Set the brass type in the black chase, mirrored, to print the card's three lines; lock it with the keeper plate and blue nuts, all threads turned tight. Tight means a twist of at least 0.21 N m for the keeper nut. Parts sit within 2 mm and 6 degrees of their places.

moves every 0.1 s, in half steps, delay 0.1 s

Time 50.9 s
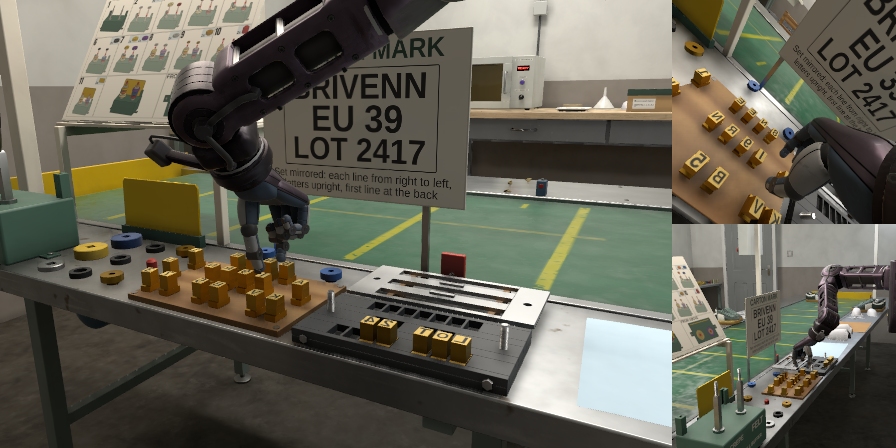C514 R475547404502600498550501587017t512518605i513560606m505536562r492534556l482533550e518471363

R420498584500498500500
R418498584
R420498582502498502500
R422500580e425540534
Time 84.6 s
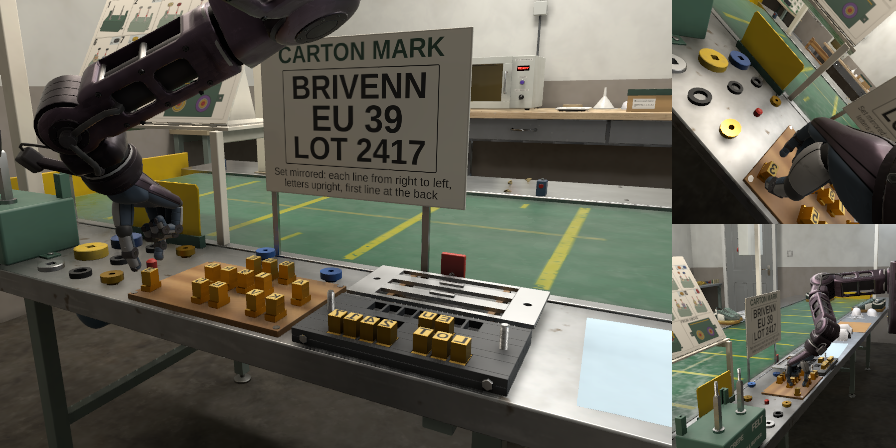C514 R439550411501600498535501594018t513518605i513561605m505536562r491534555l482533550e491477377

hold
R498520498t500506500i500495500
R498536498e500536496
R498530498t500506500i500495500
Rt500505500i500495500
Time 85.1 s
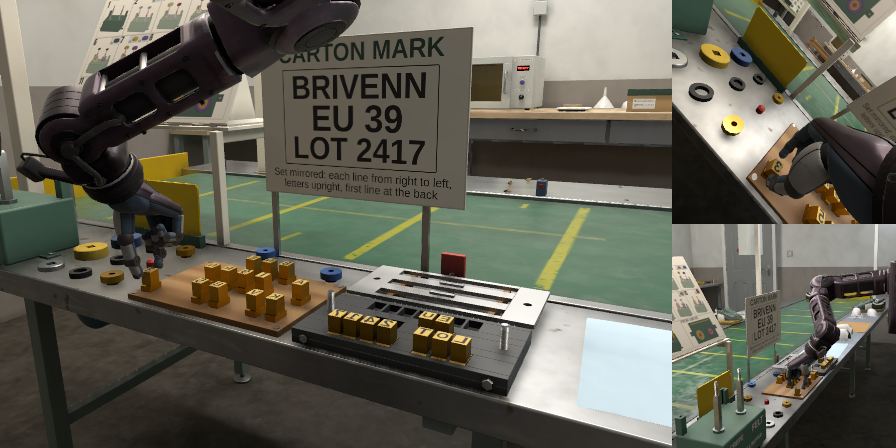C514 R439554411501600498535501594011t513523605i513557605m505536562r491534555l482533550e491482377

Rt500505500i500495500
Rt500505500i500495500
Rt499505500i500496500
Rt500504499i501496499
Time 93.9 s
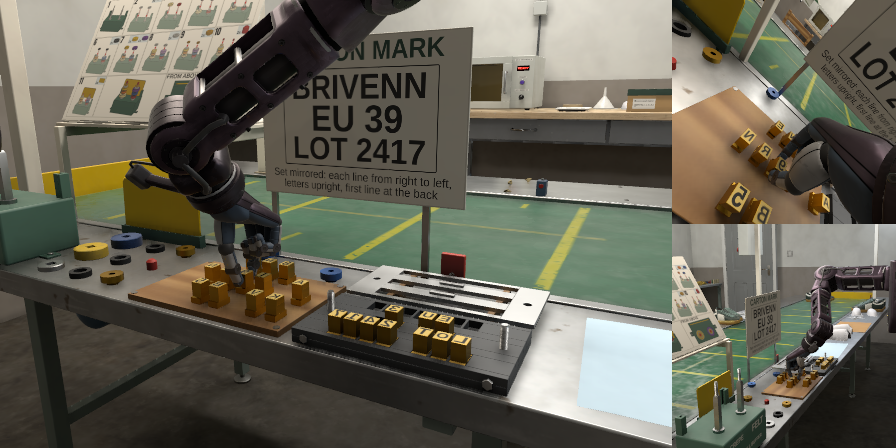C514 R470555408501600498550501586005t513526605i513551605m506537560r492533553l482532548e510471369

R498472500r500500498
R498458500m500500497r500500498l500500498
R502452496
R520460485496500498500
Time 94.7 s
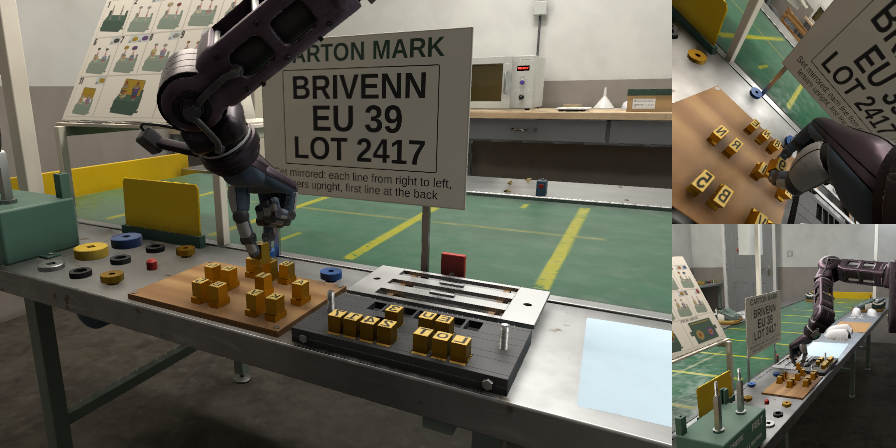C514 R480544401505600493550504586005t513526604i513551606m506537556r492534550l482533545e519460361

R586500436482500488500r500501499l500501499e545474447
R586500436484500488500e541474445
R584502438484500488500
R567508450486500490500
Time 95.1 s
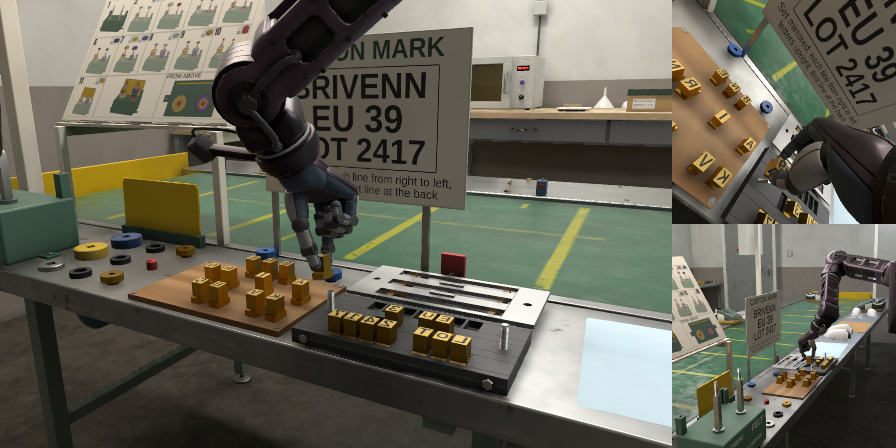C514 R499545387513597481551509586005t513526604i513551606m506537555r492535549l482534544e529456349

R547516463490500494500
R525512481494500496500
hold
hold
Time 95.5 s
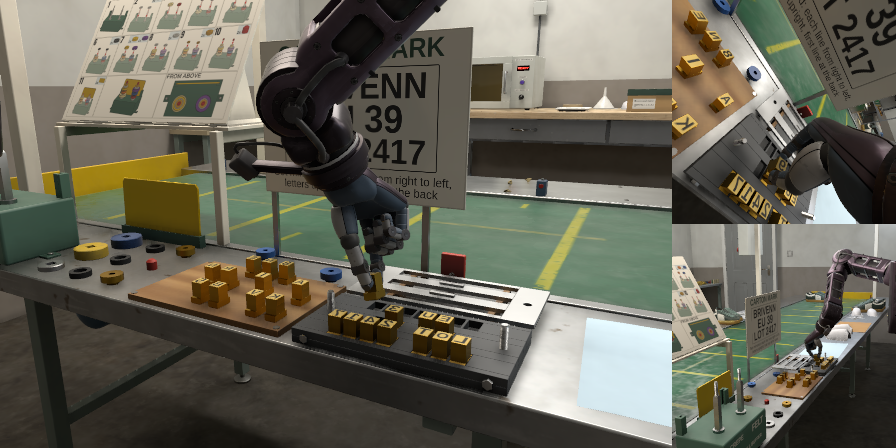C514 R508547381517596476551513585005t513526604i513551606m506537555r492535549l482534544e532456345

hold
hold
R500516500500502498500
R498530502500502496500
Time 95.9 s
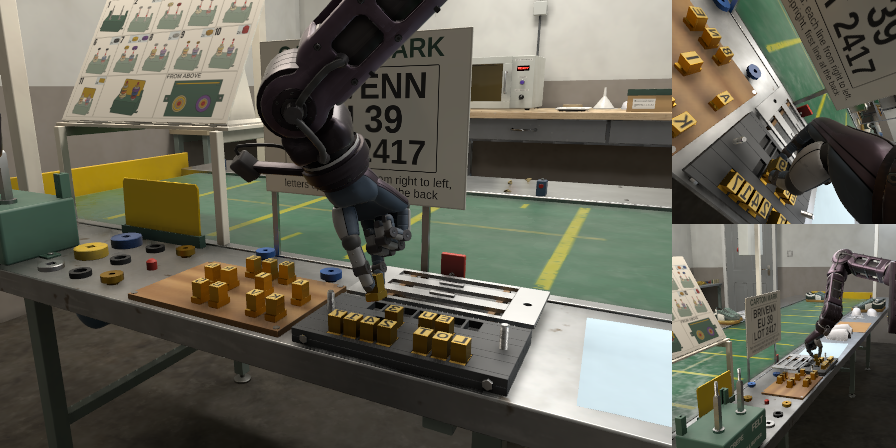C514 R508547381517595475551513585005t513526604i513551606m506537555r492535549l482534544e531457346

R498530502
R498520502500502498500
R498510502
R496502504502500500500
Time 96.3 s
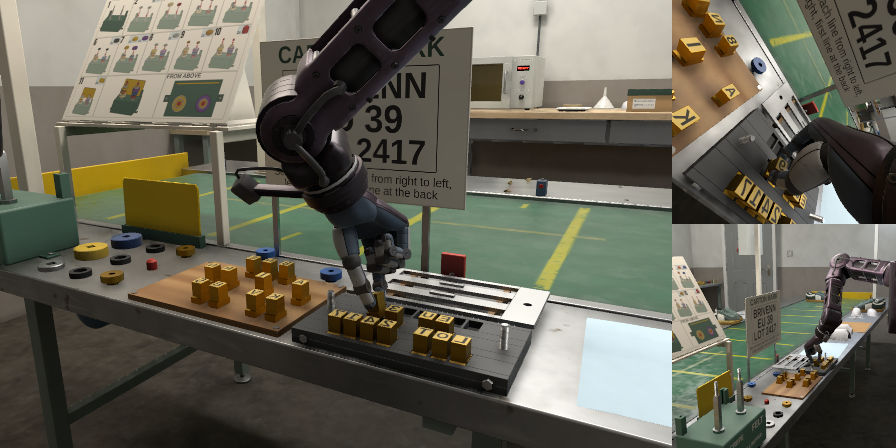C514 R508553381519595475553512584005t513526604i513551606m506537555r492535549l482534544e531461348

R498502500514498508500
R502506492526500519500e548534429
R506510486531500523500e563558396
R508510486531500521500
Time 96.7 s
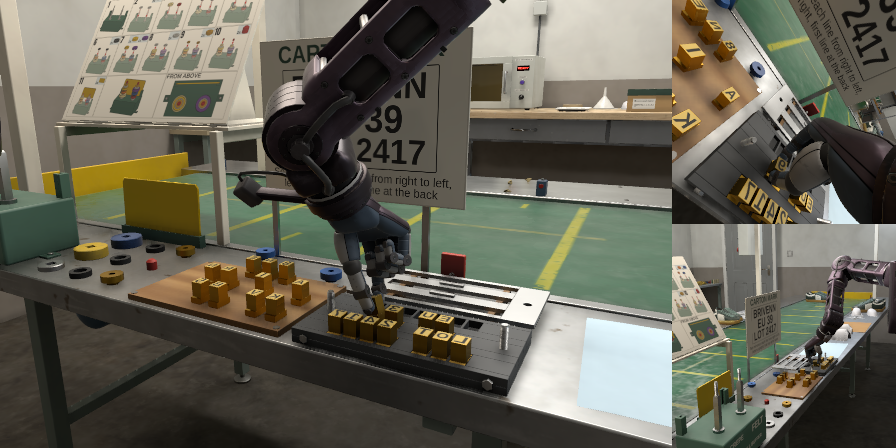C514 R508554381511598486552507585005t512526604i513551606m506537555r492535549l482534544e538467337

R504506492522500515500
R498500498
hold
hold
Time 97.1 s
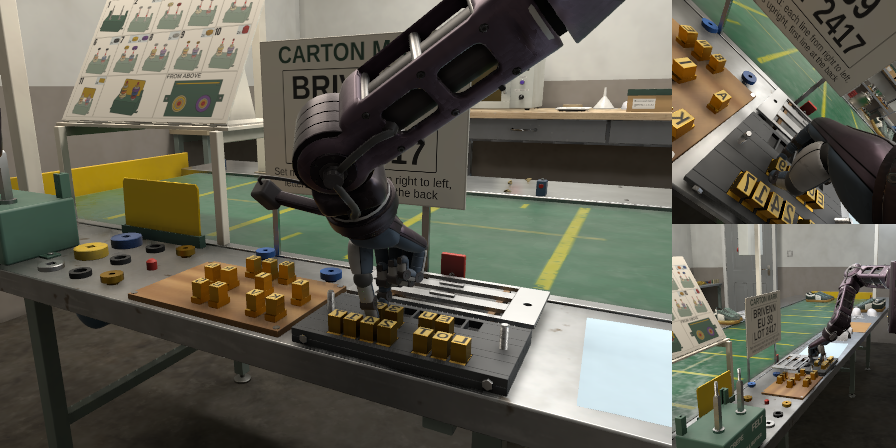C514 R509555380502600498551500586005t513526604i513551606m506537555r492535549l482534544e541471329

hold
Rt501504499i501497499
R498498500t500499500i500499500
Rt500498500i500502500
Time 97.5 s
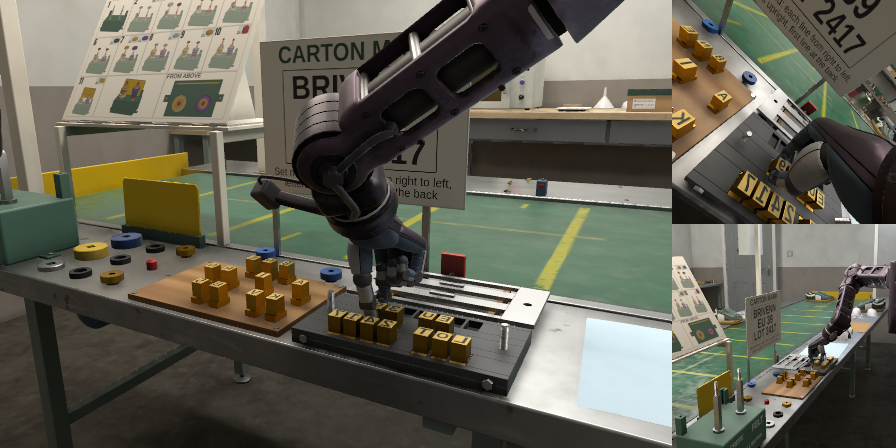C514 R509555380502600498552501586006t513526604i513551606m506537555r492535549l482534544e541471329

R498494500t500496500i499504500
R498486500t500492500i499510500m500500502r500500502l500500501
R498476500t500493500i500508500
R498470500t500496500l501498503
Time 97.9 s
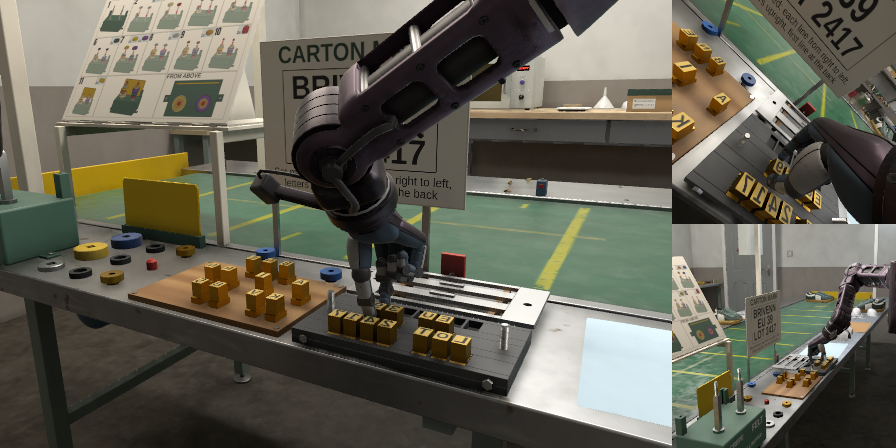C514 R509552380502600498551501586017t512519605i512559606m506537557r492535550l482534545e541469328

R494468502m499500505r500500502e511514468
R472476509t500501500l500499503
R447488519
R417494532r500500502e466502593
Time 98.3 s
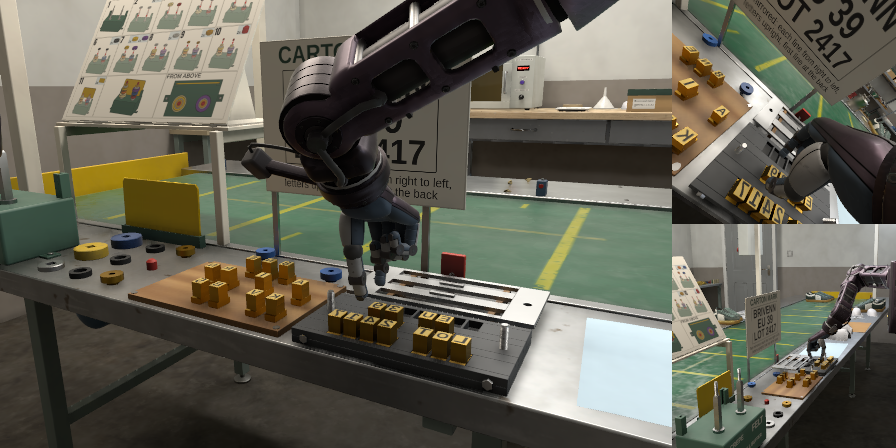C514 R504548381502600498552500586018t512518605i513561606m505537561r492535552l482533548e541472329

R399498539500498500500m500500501l500500501e447496617
R393500541l500500501
R393500541500498502500r500500501
R393500539l501500501e389448623
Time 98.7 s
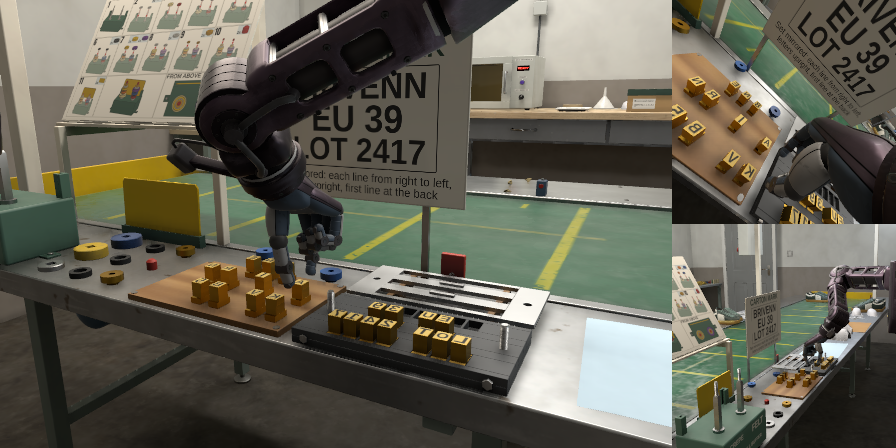C514 R483548390502600498551501586017t513519605i513561606m505537562r492535554l482533549e528472353

R395500539r500499502e375440615
R415508534r500499501e396466579
R437516522e435504544
R468512511e467510521
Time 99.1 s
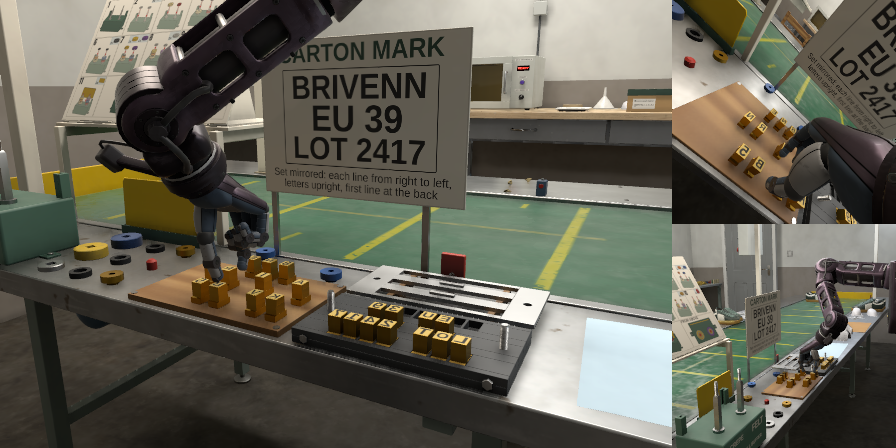C514 R465549397502600498551501586017t513519605i513561606m505537562r492534555l483533550e507465370

Re492506506
R496500500
hold
hold
R498518498t500505500i500494500
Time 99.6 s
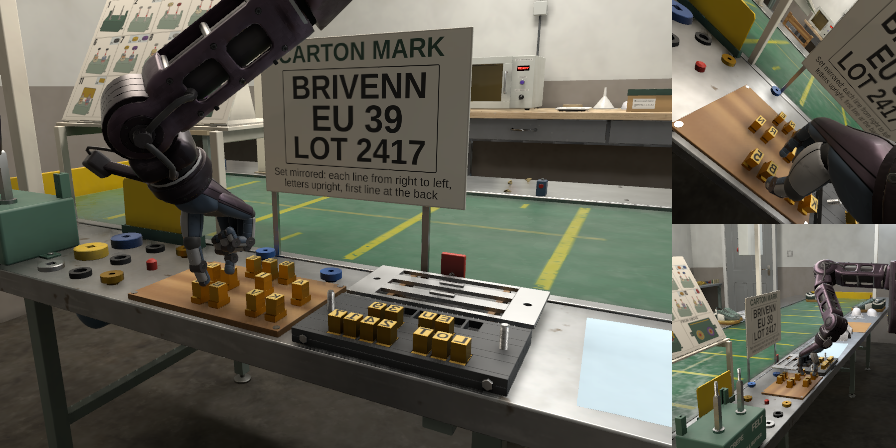C514 R464550397501600498550501586017t513519605i513561606m505537562r492534555l483533550e506466371

R498536498
R498530500t500505500i500494500
Rt500504500i500493500
R498500500502500500500t500504500i500494500
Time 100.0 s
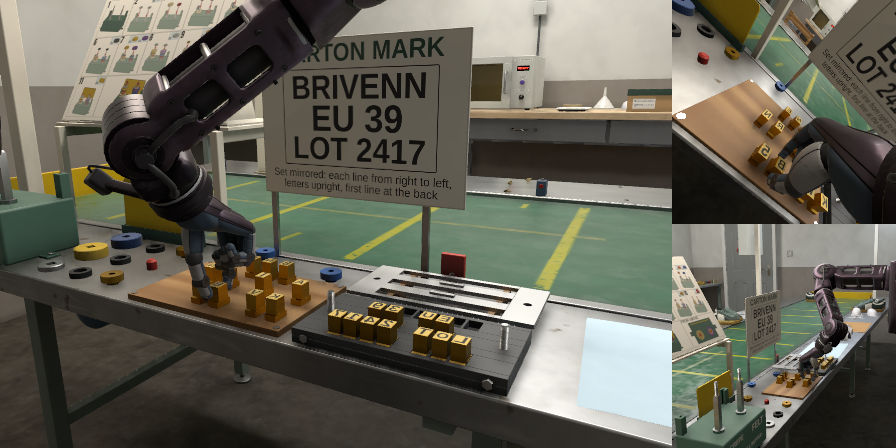C514 R464555397501600498550501586010t513524605i513555606m505537562r492534555l483533550e505470372

R498498498t500504500i500493500
Rt500501500i500497499
Rt500505499i501493498m500500499
Rt501507498i502492497m500500497r500500497l500500498
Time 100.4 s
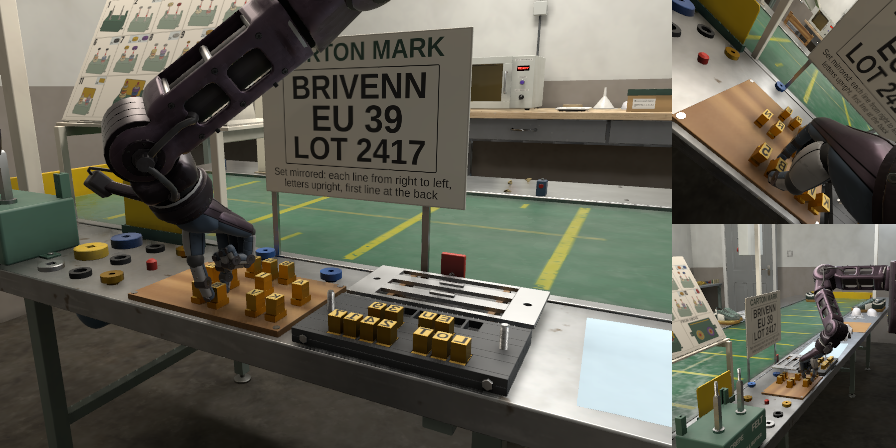C514 R464555397501600499550500586006t513525605i513551606m505537562r492534555l483533550e505470372

Rt501509497i502491497
Ri501492498m500500497l500500498
R498498500m500500497r500500498l500500498
R498486500r500500498
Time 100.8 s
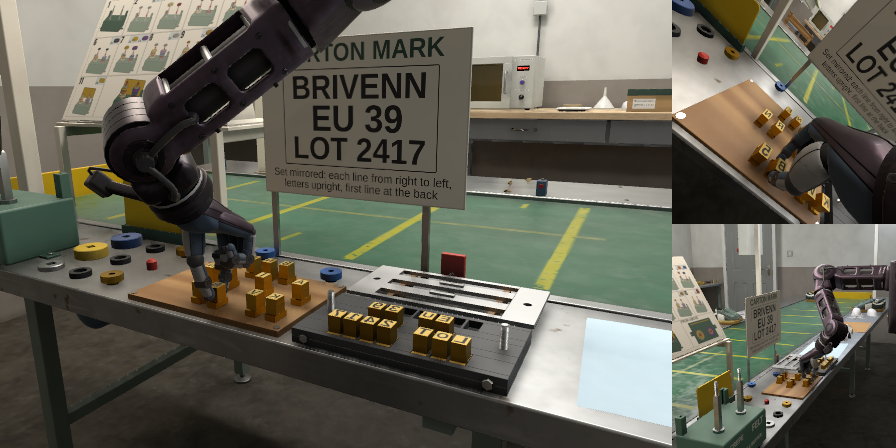C514 R464555397501600499550500586005t513526604i513550606m505537559r492534553l482533548e505470372

R500472500
R500458500i501491497m500500497r499500498l500501498e494450500
R502452496e492436498
R522460493496500498500e504442488
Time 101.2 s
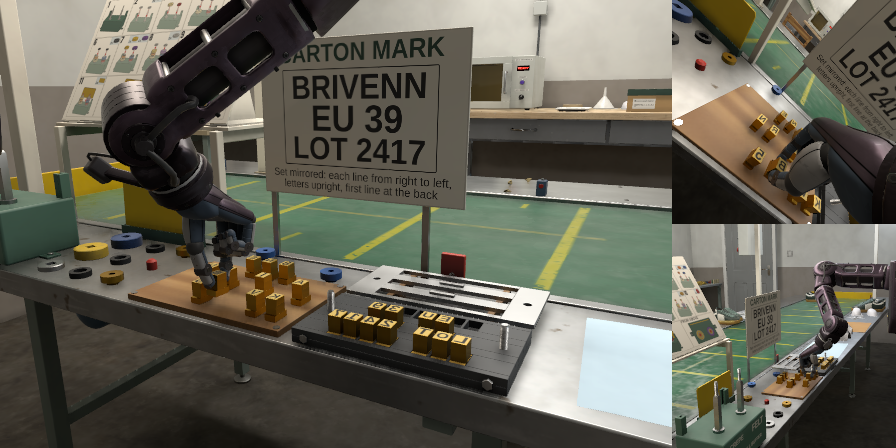C514 R464550397501600499550501586005t513526604i513550606m505537557r492534551l482533546e505465371

R550476485494500496500r500501499e533462473
R581488478492500494500e561480456
R599496471490500494500
R605500467488500494500
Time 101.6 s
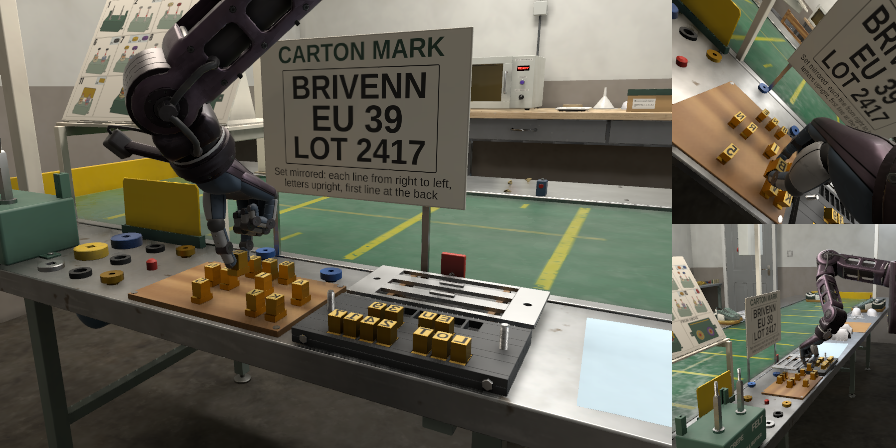C514 R476544394504600495550502586005t513525604i513550606m505537555r492534549l482534545e515456363

R605500469488500492500
R605498469488500492500e562486428
R605498471488500492500e572506412
R607500469490500492500e577526398
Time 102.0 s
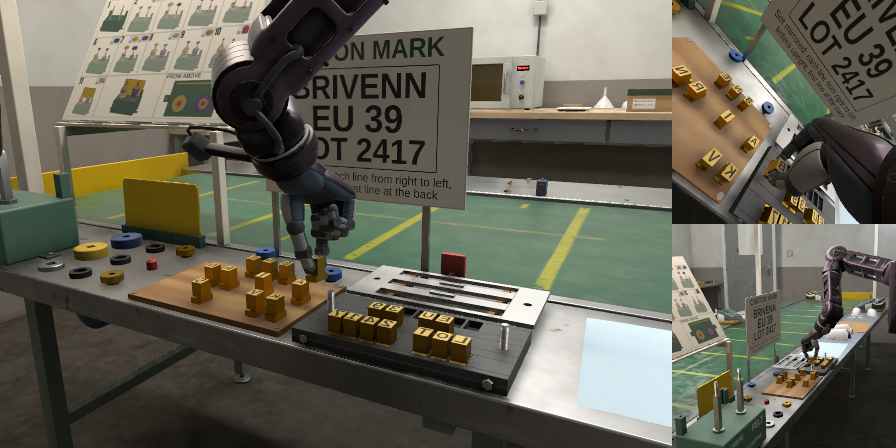C514 R498544387509599486551507586005t513525604i513550606m505537555r492535549l482534545e529453348

R607500469490500492500e569536392
R605498469490500490500e557540391
R601500471488500490500e543540401
R583508476490500492500e530538421
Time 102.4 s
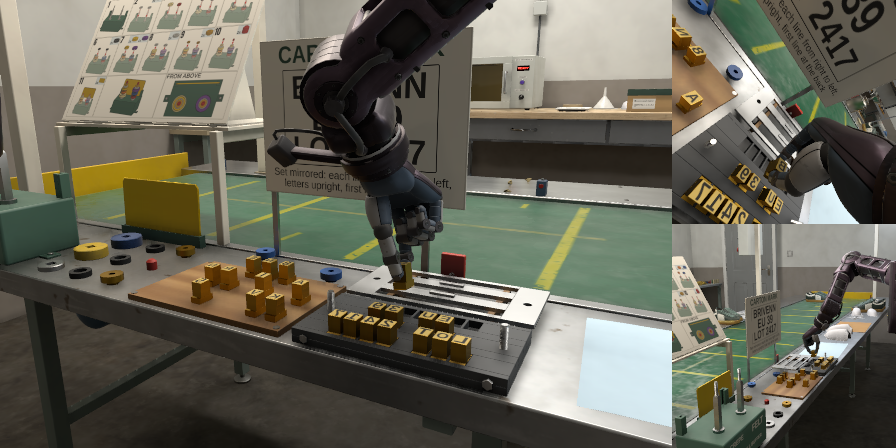C514 R521544380515597479551511585005t513525604i513550606m505537555r492535549l482534545e541461326

R560516484494498496500e517538444
R532512491e509528466
R510504496498500498500
hold
